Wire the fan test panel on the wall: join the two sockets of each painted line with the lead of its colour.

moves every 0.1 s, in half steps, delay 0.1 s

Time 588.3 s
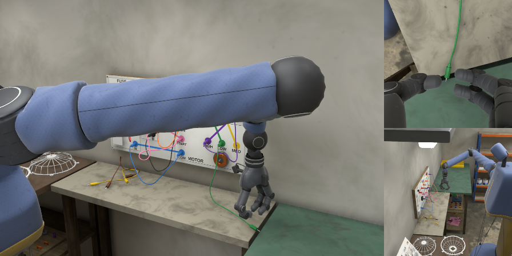C517 R548663533501600500574499567020t500478658i515520660m485521660e546535433

R492540506e504542506
R494528502e502530506
R496520500e502520502
Re502512500
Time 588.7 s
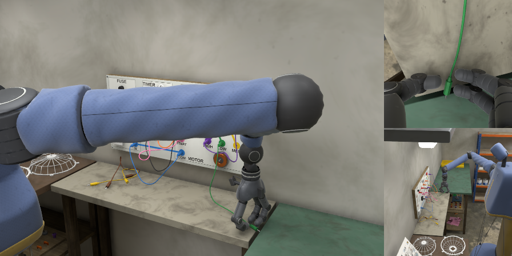C517 R547673534502600500574499567020t500478658i515520660m485521660e547542436

R498502500t500500501
hold
hold
Rt500503501i500497500m500496500
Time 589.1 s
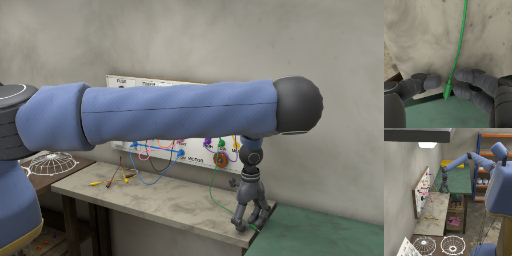C517 R546674535502600501574498567020t500478658i515520660m485521660e547543436

Rt500504501i500496500m500495500
R498502498
Rt500503501i500496500m500495500
Ri500496500m500496500
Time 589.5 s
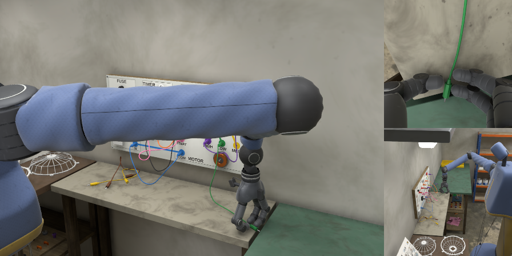C517 R546674535502600501574498567012t500482657i515517659m485516660e547543436

Rt500502501i500496501m500496501
Rt500503501i500496501m500496501
Rt500498501i500496501m500501500
Ri500495500m500501500
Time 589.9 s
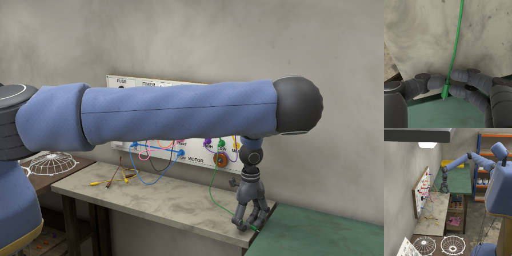C517 R547674535502600501574498567006t500484658i515512660m485513660e547543436

Ri500495500
Ri500495500
Ri500496500
Ri500496500
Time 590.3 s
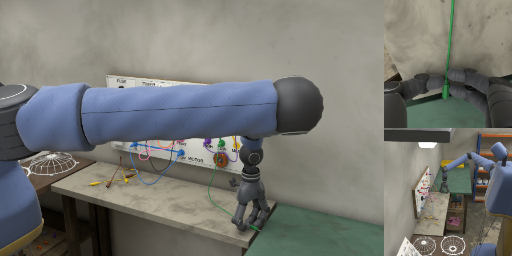C517 R547674535502600501574498567005t500482658i515507660m485513660e547543436

Rt500500501i500501500
Rt500509497i500494497m500493497
Rt500518490i500488492m500485492
R496498498t500523485i500482488m500480488
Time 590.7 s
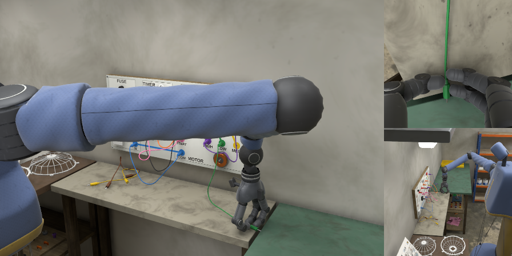C517 R547674535502600501574498567001t500485657i515505659m485513659e547543436

R496482498t500521486i500483489m500480489
R496460498500498500500t500520487i500485491
R490434500500490500500t500517489i500487492m500483491
R480412504498476498500t500514491i500489494m500485493e496466498
